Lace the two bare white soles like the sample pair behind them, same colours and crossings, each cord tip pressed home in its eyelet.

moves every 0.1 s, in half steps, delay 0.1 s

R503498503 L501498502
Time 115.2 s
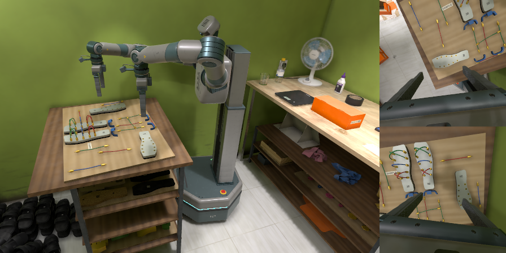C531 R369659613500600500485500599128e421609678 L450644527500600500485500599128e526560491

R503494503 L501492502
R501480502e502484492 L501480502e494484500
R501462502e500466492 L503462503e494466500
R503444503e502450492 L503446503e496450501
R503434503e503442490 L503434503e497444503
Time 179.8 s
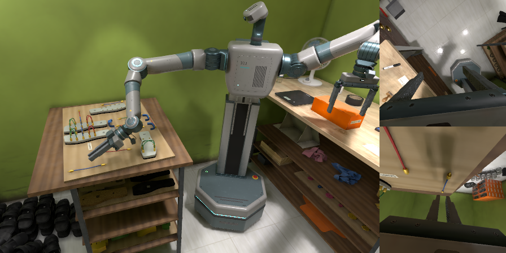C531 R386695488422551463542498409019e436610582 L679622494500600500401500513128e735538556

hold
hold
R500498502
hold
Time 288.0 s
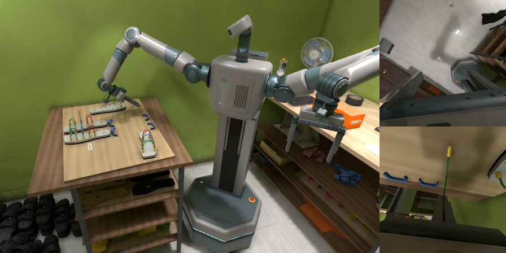C531 R422684631561570537452496587002e429568632 L614635430500600500409500542128e686551473

R480436515510502543500
R475440521510502545500
R470448524510504545500
R465454528510506545500
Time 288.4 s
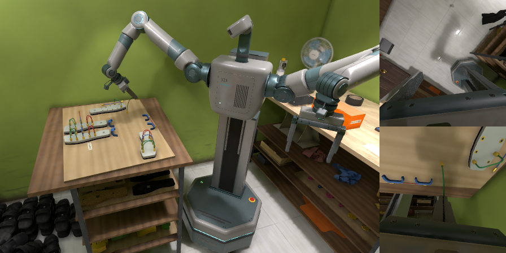C531 R418673634541582541456478587002e440550631 L614635430500600500409500542128e686551473

R458464532508508544500
R453474536506508544500
R451484537504510545500
R450490539504512545500
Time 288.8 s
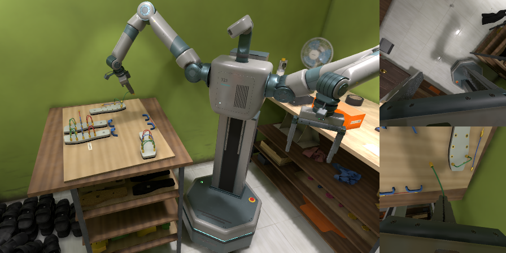C531 R410668640520588544468463587002e447542631 L614635430500600500409500542128e686551473

R449494537502514546500
R448496540501514544500
R442498542503518541500
R436498548507520540500
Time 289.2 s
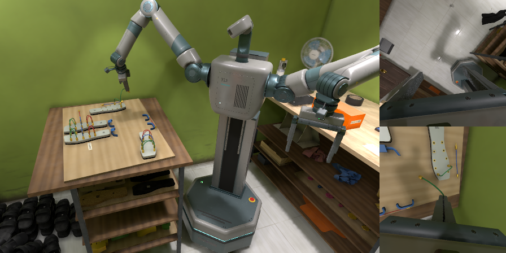C531 R401667646499590544487456589002e450538630 L614635430500600500409500542128e686551473

R426498551514524536500
R420502553521526531500
R424522550523526526500
R434542544522524522500
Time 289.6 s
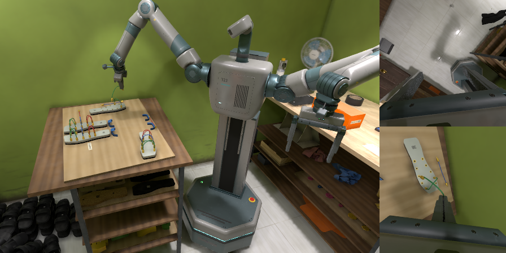C531 R388667655489584553510448585002e442542623 L614635430500600500409500542128e686551473

R459550530516516516500
R482544516
R497532505
R504522501
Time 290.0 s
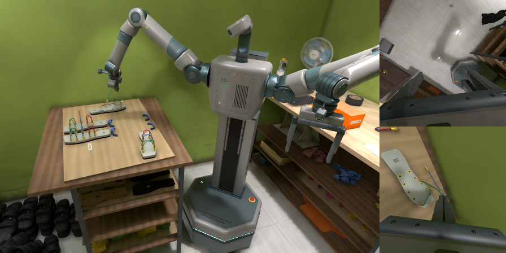C531 R380676660487578561522442579002e434551620 L614634430500600500409500542128e686551473

R504516501
R503516501
R503518501499500503500
R503518501494500506500
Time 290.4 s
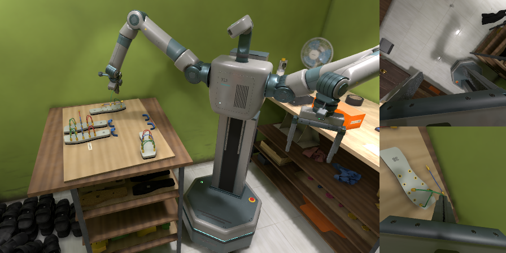C531 R380679660487578561522442579002e432553620 L614635430500600500409500542128e686551473

R503516503483500514500
R504512505474500523500
R506510504467500529500
R508512504466500530500
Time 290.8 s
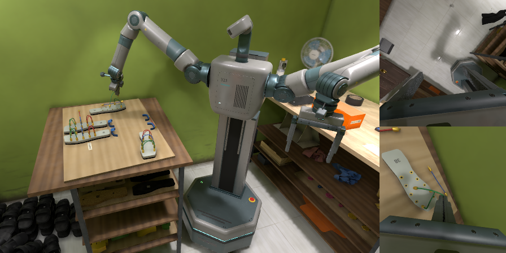C531 R380682660479582553527453584002e436551625 L614635430500600500409500542128e686551473

R508514504466500530500
R506514504466500530500e561506604
R508516504466500530500e572518618
R506516504466500530500e577530622
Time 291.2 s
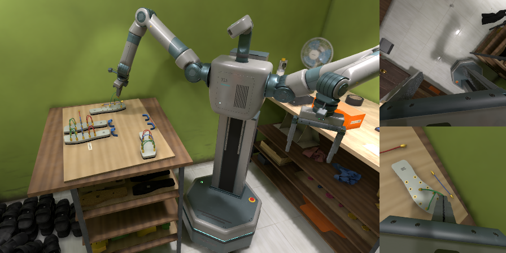C531 R381685661463586535534477591002e446551642 L614635430500600500409500542128e686551473

R505518503471500526500e572540611
R505524503477500520500
R504534501487500513500
R502538499494500506500
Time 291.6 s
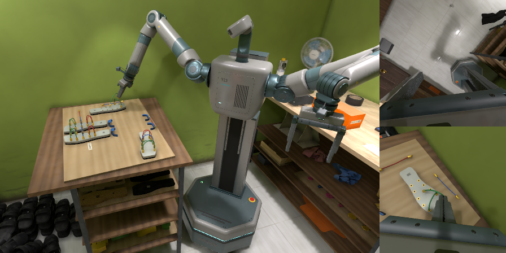C531 R382689662451585521536498593002e457560660 L614635431500600500409500542128e686551473

R502530499
hold
hold
hold
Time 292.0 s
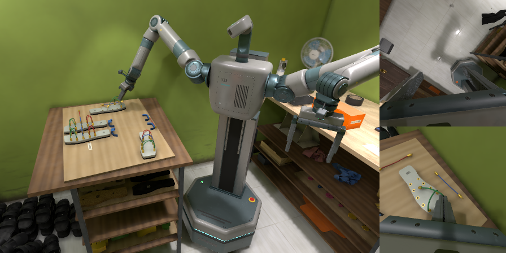C531 R382694661449584519536500593002e457564663 L614635430500600500409500542128e686551473

R503502501
R503508501
R503512501
R503516501499500498500
